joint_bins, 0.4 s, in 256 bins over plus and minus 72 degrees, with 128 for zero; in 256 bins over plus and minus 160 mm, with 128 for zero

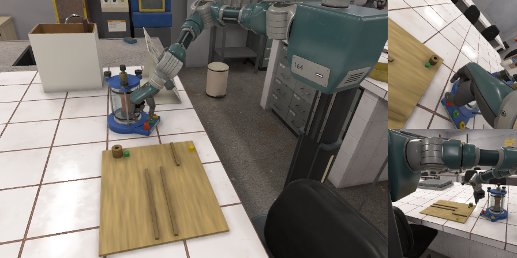R joints 75 76 -101 113 36 -53 75, 502 -335 108, 0 -2 -100, 97 -26 0, 17, tips 15 24 124, 15 69 125, 7 44 74, -10 40 66, -22 39 59. Torso joints 817. Base. Camera 785 511 644, -43 -72 -55, -87 49 4

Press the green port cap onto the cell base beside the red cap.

134 123 121 117 143 151 95 45 128 128 128 128 128 128 128 128 128 128 128 128 128 128 128 129 128 128 128
